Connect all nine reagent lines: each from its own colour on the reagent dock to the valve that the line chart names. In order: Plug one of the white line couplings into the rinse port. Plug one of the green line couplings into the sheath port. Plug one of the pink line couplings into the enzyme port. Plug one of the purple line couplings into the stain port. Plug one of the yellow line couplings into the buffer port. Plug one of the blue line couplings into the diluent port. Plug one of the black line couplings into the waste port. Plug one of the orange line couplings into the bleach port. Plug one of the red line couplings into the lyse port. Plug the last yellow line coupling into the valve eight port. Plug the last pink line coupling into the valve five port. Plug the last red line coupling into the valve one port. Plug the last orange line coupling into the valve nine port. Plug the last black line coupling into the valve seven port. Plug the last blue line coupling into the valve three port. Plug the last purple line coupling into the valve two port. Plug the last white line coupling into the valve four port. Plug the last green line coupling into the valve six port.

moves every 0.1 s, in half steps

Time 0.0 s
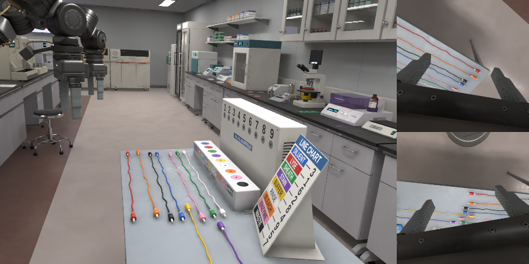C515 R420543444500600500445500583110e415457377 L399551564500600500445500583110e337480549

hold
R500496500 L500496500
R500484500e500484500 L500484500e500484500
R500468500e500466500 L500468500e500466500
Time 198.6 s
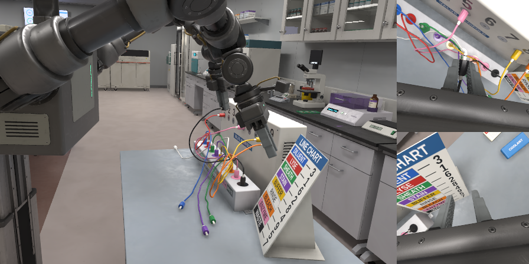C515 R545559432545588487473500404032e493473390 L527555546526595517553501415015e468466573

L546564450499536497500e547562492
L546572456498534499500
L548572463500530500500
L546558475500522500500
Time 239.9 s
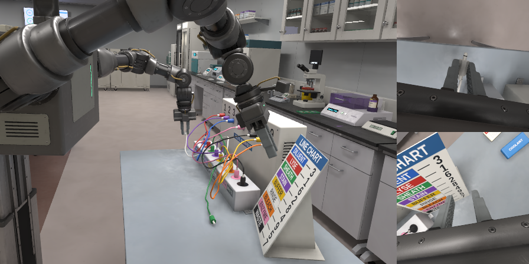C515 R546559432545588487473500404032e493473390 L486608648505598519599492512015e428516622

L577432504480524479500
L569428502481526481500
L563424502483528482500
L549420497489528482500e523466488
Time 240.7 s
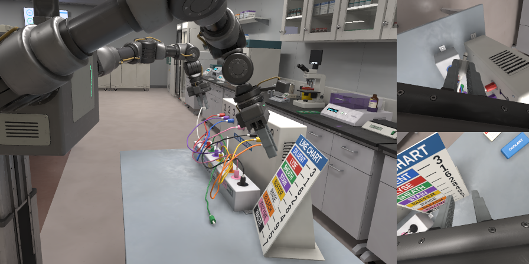C515 R546559432545588487473500404032e493473390 L511572647534593488589464473015e439504617

L521426482500534487500
L518434472503536490500
L512444464504536493500
L507452458506536494500
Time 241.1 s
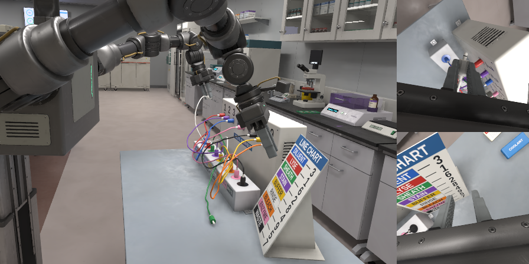C515 R546559432545588487473500404032e493473391 L515558642537591480576458451015e443497614

L506456456508536494500
L504464451510534495500
L502470442512534496500
L498478430514534496500
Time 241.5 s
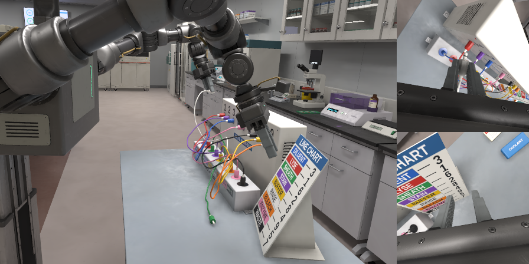C515 R546559432545588487473500404032e493473391 L516550631535591478559460429015e439492614

L498486422516534497500e462494513
L498494417516532497500e472494510
L500502416518530497500
L506518416520526498500
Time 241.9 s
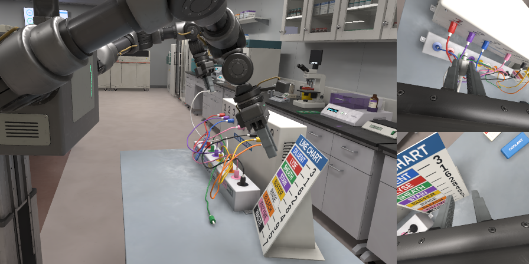C515 R545559432545588487473500404032e493473391 L516549614533593482539470413015e433491616

L513532416520522498500
L519546416519516500500
L524554415519512500500
L529560419521508501500
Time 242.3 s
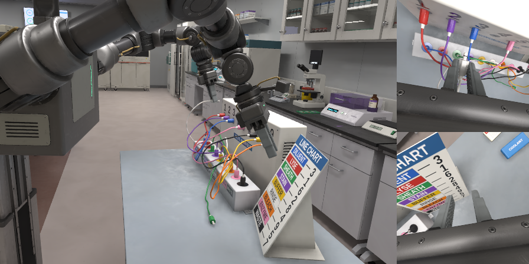C515 R546559432545588487473500404032e493473390 L519558596531595492527484405015e439492615

L532562422521504501500e566496465
L533560431516502501500e571496458
L536558440514502502500
L538548460510502501500
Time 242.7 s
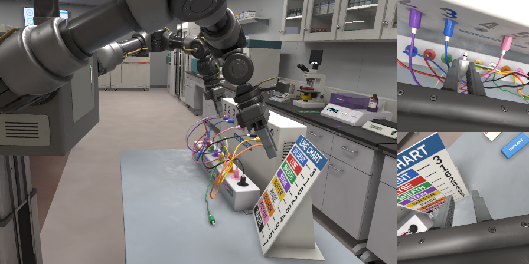C515 R546559432545588487473500404032e493473391 L527571581530595505525497403015e454492606

L537538478506500500500
L527524494504500499500
L518512502
hold
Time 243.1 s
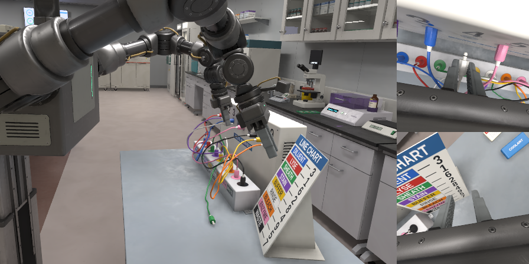C515 R546559432545588487473500404032e493473391 L533577579530595508525501403015e461494601

L502500501
hold
hold
hold
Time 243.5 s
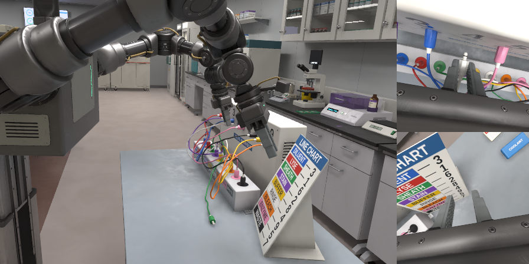C515 R546559432545588487473500404032e493473390 L534577579530595508525500403015e461494601

hold
hold
L508498502
L518498504
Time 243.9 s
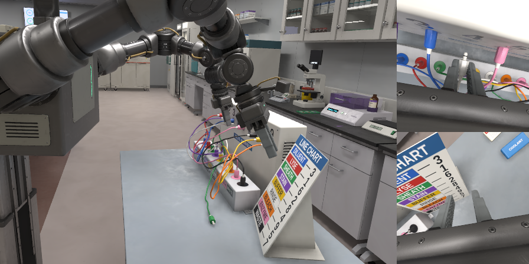C515 R546559432545588487473500404032e493473390 L534577579530595508525500403015e462494600

L525500506497500501500
L529502507
L527500507
L525500506501500498500
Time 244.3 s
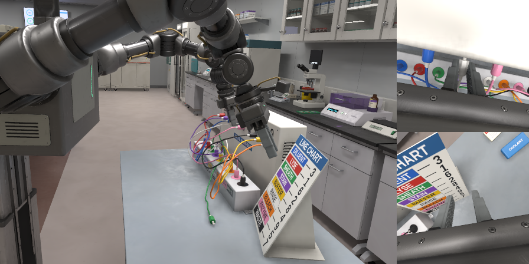C515 R546559432545588487473500404032e493473390 L539577580529596507524499403015e465495598

L529498507502500494500
L533500509502500492500
L537500510503498490500
L535498509503498490500
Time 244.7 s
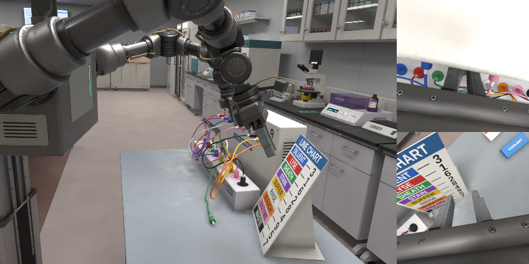C515 R545559432546588487473500404032e493473391 L542577581529595507524500403015e467496596

hold
R510506501 L535498509
hold
hold
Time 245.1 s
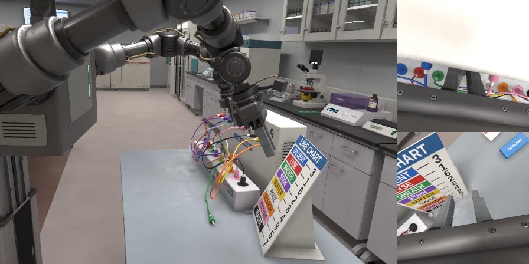C515 R544558432546588487473500404032e493473390 L542577581529595507524500403015e467496595

L527498507501500492500
L518500504502500494500
L510500501501500496500
R507504504 L504500501501500498500
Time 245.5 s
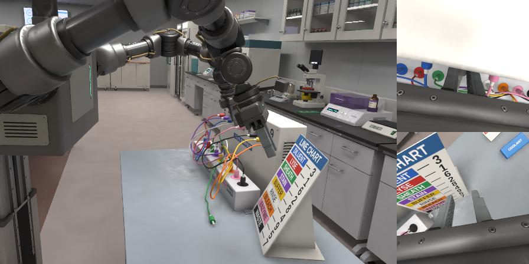C515 R545559432546588487473500404032e493473390 L542577581529595508524500403015e467496596

L500500500
L497500497498500499500
L497500497
hold
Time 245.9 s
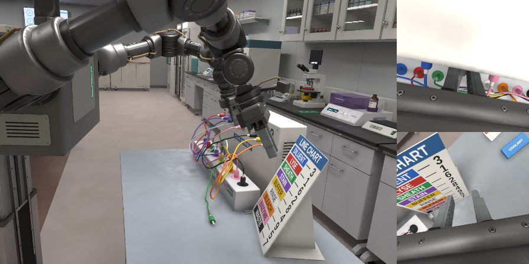C515 R546559432545588487473500404032e493473390 L542577581530595507525500403015e466495597

L496500499
hold
L498498499500500500500
hold
L498498499
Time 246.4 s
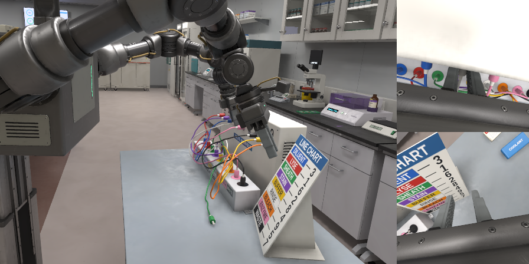C515 R546559432545588487473500404032e493473390 L542577581530595507524500403015e466496597

hold
hold
L498498499
hold
hold
L498498499500500500517
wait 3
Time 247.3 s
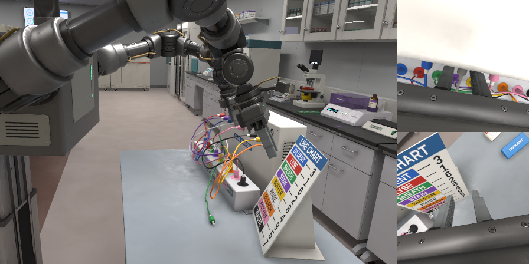C515 R546559432545588487473500404032e493473391 L542577581530595507524500403032e466496597

L500500500
hold
hold
hold
L498498499
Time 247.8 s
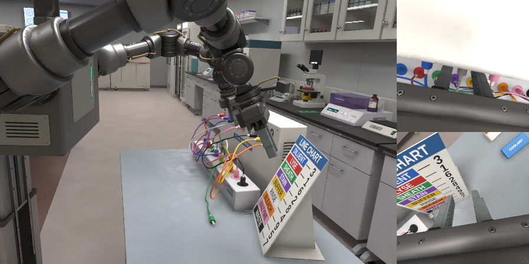C515 R546559432545588487473500404032e493473391 L542577581530595507524500403032e466496597

L494490498
L489478496
L484462493
L477452486499504502500
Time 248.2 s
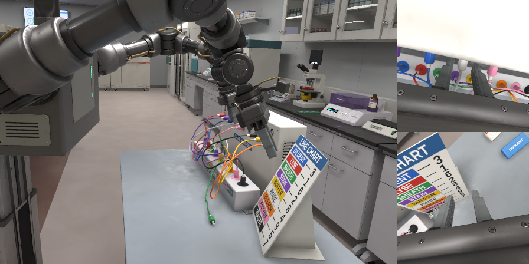C515 R546559432545588487473500404032e493473391 L540572580530595507524500403032e464493598

L472452470500512500500
L466460451499518497500
L460476430499526497500
L456490416499534497500
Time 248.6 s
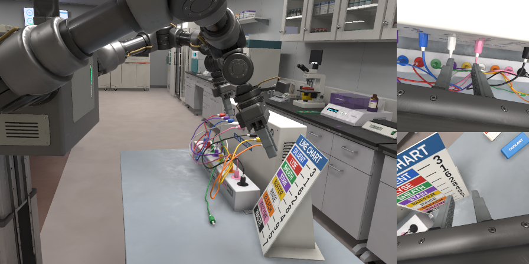C515 R546559432545588487473500404032e493473391 L533564570532595503512499401032e460489600

L455500407497538497500e493492502
L455502405497538497500
L453502405497538497500
L453502405497540497500
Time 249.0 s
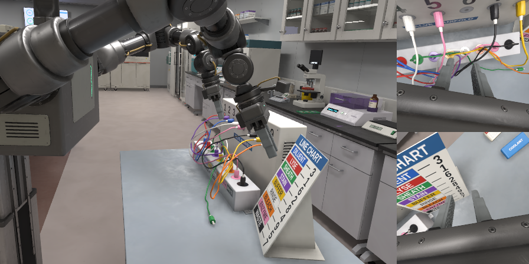C515 R546559432545588487473500404032e493473391 L523564550534594492484498401032e459487600

L453502405497540497500
L453502405497538497500
L453506405496538499500e523494476
L453514405496538499500e528496471
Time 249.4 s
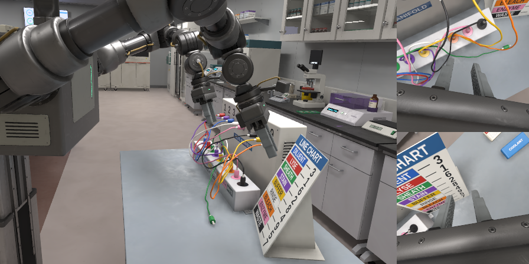C515 R546559432545588487473500404032e493473391 L513565530532593481456497410032e463487596

L455528412497536497500e533508471
L455544414497536497500
L456556416497534497500
L458560417497534497500
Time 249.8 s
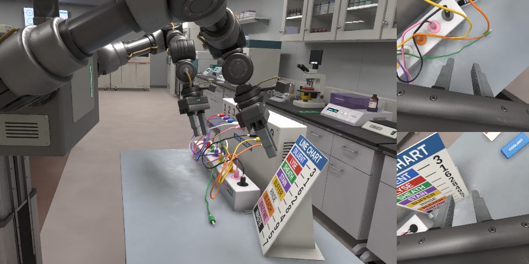C515 R546559432545588487473500404032e493473391 L503573511528592472434497425032e472491588

L458564417497534497500
L457564419497534497500
L457564419497534497500e547552440
L455564418497534497500
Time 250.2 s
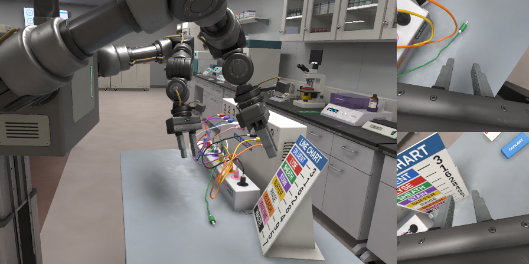C515 R546559432545588487473500404032e493473391 L494587493522590463417497444032e483502576

L457564421497532497500
L457566421497532497500
L458564421497532497500
L463564427497532497500
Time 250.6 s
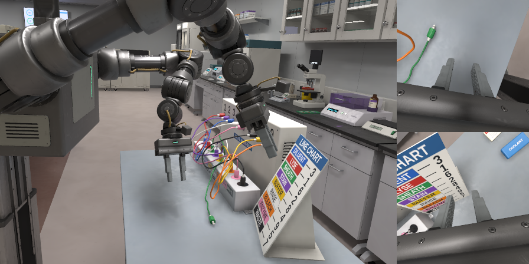C515 R546559432545588487473500404032e493474391 L485601476514589458406499465032e491517562

L479568441497526497500
L502568461499520497500e502564473
L530562485499512497500e496548494
L553554505
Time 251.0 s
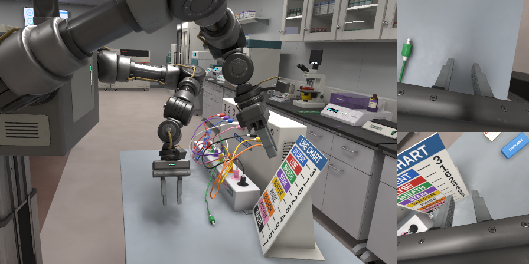C515 R546559432545588487473500404032e493473391 L485616467509589455402500481032e492530555

L566538515
L573522520500500500500
L573508520
L572502517
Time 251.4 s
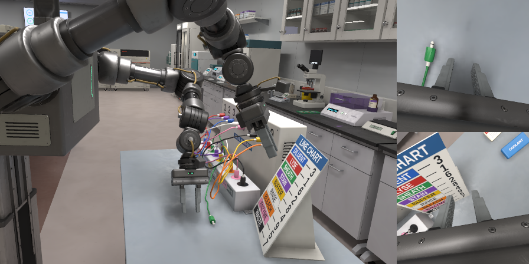C515 R546559432545588487473500404032e493473391 L500622471509589455402500481032e491533558

L568498516
L560498515
L542498512
L525500508
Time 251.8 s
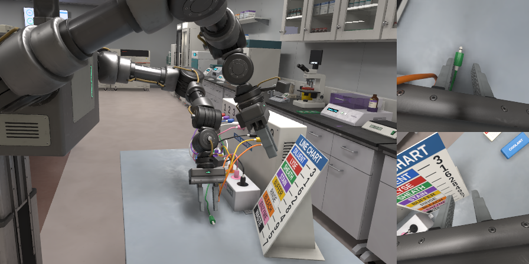C515 R546559432545588487473500404032e493473391 L512622474509589455402500481032e491532559

L511500504
hold
hold
hold
L499506496
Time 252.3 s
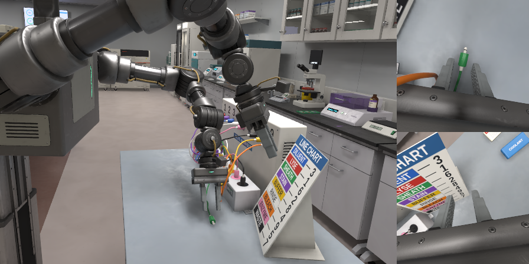C515 R546559432545588487473500404032e493473391 L514622474509589455402500481032e491532559

L499514491498502499500
L499524489
L500528487
L502524488
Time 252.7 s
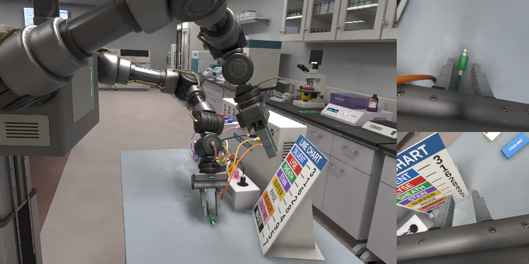C515 R546559432545588487473500404032e493473391 L514626472509588454402500482032e491536557

L501514490
L501506496500500500500
hold
hold
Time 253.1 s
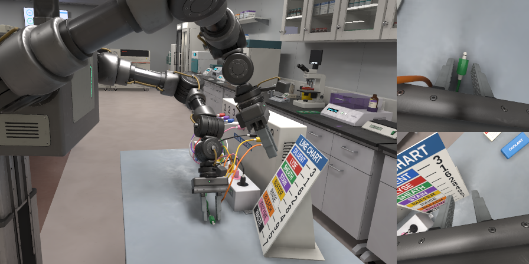C515 R546559432545588487473500404032e493473391 L514628471509588454402500482032e491537555

L500500500500500500468
hold
hold
hold
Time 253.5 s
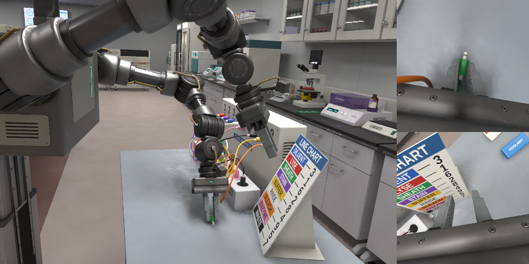C515 R546559432545588487473500404032e493473391 L514628471509588454402500482015e491537555

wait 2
L498492499
L496484499
L485476495e503478503
L467472491
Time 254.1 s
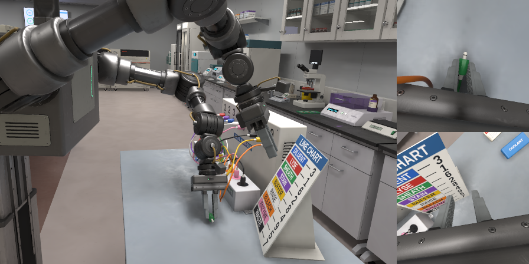C515 R546559432545588487473500404032e493473391 L513625470509588454402500482015e491535555

L442474485
L424476481
L425468486500496500500
L439456493499492502500
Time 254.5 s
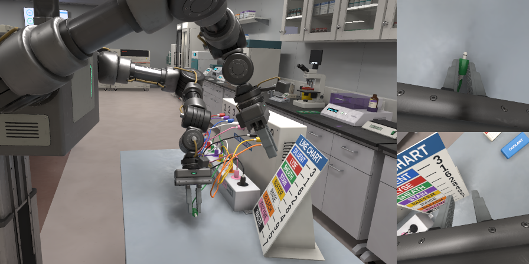C515 R546559432545588487473500404032e493473391 L499619467510588454402501481015e491532556

L467436506499486502500
L491418516500480500500
L507402523500478500500e503412516
L512396527501476503500
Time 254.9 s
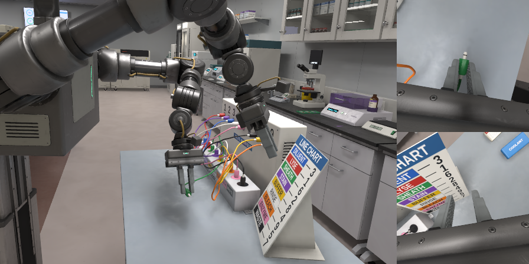C515 R546559432545588487473500404032e493473391 L495603470516588455405500468015e492520559

L516392528501474503500
L516394528500474500500
L518396529500476500500
L517398531500476500500e472404516
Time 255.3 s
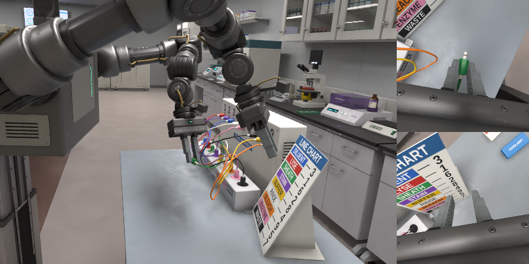C515 R546559432545588487473500404032e493473391 L499580476523588459413500451015e488500563

L522406537502474501500
L525422546502472501500
L533444561500468500500
L540468576500466500500
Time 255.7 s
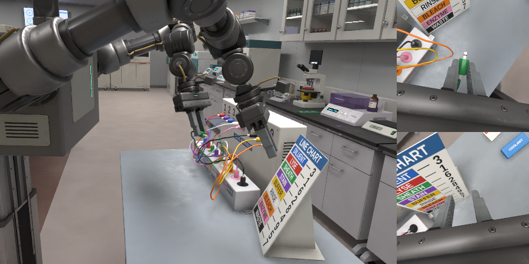C515 R546559432545588487473500404032e493473391 L504563486531588465425500433015e481485570

L547486589500464500500
L551496596500464500500
L552500599500462500500e468504553
L549502596500462500500
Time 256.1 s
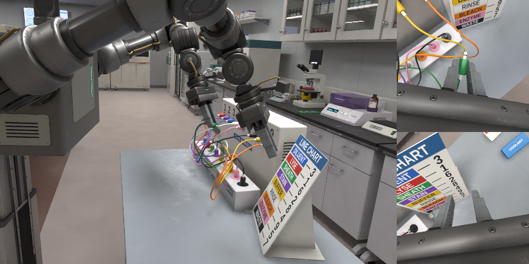C515 R546559432545588487473500404032e493473390 L514561506539588474446499416015e474485582

L549500596503462499500
L547502593503462499500
L543506586500462500500
L538514578500464500500
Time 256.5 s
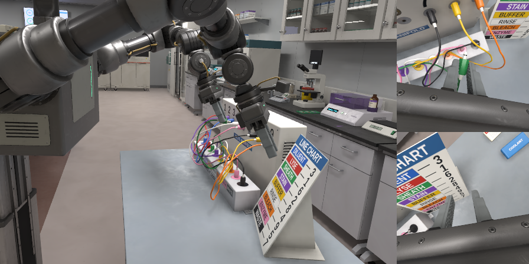C515 R546559432545588487473500404032e493473390 L525562526545588486472499404015e469487590

L531520567503464499500e498508506
L528526557503462499500e505506497
L522530547500462500500
L521532545500462500500
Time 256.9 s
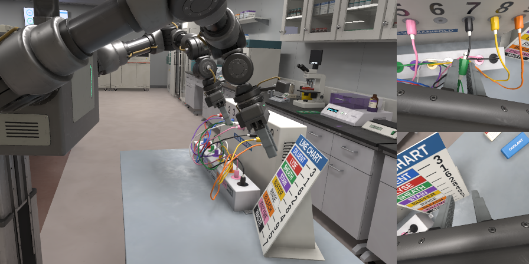C515 R546559432545588487473500404032e493473391 L531567539547588499499499400015e469490591

L524532544500464500500
L527532540500470500500
L531530533502478501500
L530524523502486501500
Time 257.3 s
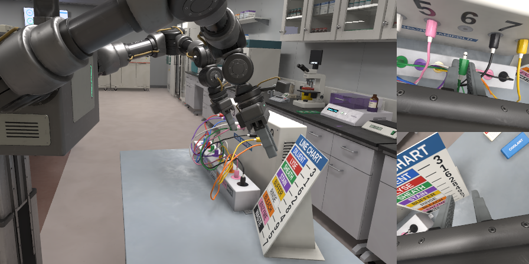C515 R546559432545588487473500404032e493473391 L536574548545589510521500402015e473494589

L525516513501492498500
L519508506
L510504503
hold
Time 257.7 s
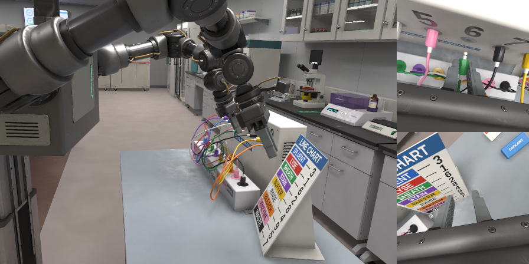C515 R546559432545588487473500404032e493473391 L541577550546588512525500403015e474496587

hold
hold
hold
hold
L508498501
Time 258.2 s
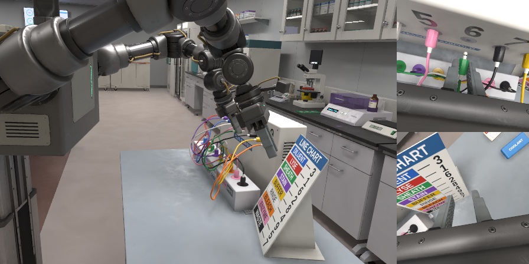C515 R546559432545588487473500404032e493473391 L541576550546588511525500403015e474496587

L518498504
L525500506
L528500505
L528500505501500498500
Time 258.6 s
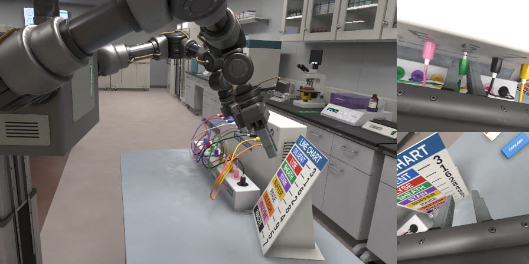C515 R546559432545588487473500404032e493473391 L546576551546588511525500403015e476497586

L525500506501500496500
L529498507502500494500
L537498508501500492500
L539498509501500490500e504500495
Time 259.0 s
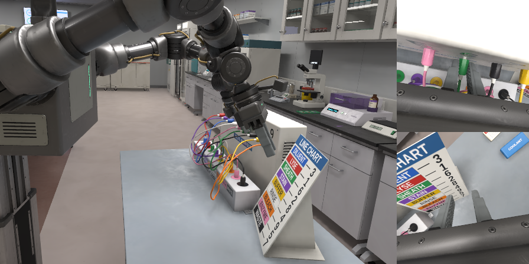C515 R544558432546588487473500404032e493473391 L548576551546588511524500403015e477498585

L542498512502500488500e501498498
R511506499 L541498509
hold
R510506501
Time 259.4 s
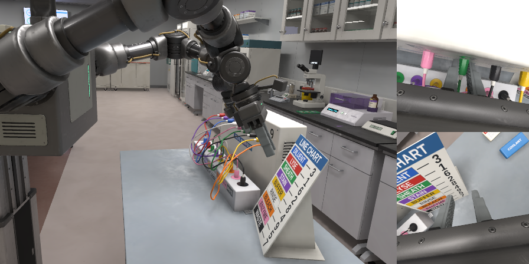C515 R544558432546588487473500404032e493473390 L549576552546588512524500403015e477498584

hold
hold
L528498505501498492500
R511506504 L518498504500498494500
L510498501499500496500
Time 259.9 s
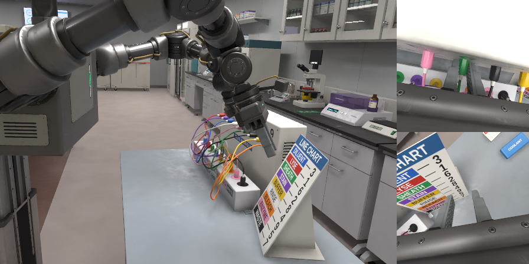C515 R545559432546588487473500404032e493473390 L549576552546588512525500403015e477497584

L504498499
R502502501 L501500498501500498500
L497500497
L497500497500500500500
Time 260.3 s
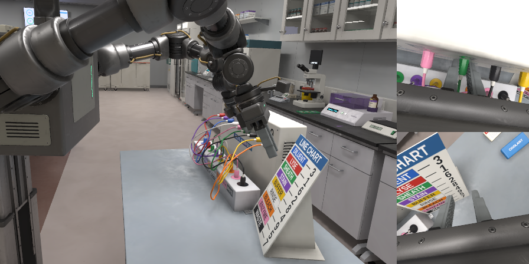C515 R546559432545588487473500404032e493473390 L549577552546588512525500403015e477497585

hold
hold
L495500496500502500517
hold
